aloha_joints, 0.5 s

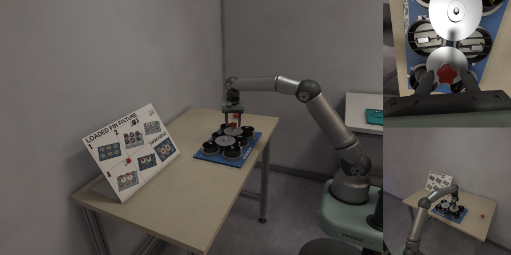R joints -8 30 -21 70 10 82 64, 615 -55 101, 0 0 -100, 97 23 0, 55. Torso joints 356. Base. Camera 162 1132 699, 47 -77 -43, -87 -48 -8
[-0.132, 0.521, -0.366, 1.221, 0.179, 1.428, 1.125, 0.50, 0.356, 0.000, 0.000, 0.000]

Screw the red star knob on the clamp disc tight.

[0.008, 0.502, -0.141, 1.223, 0.070, 1.417, 0.055, 0.50, 0.356, 0.000, 0.000, 0.000]
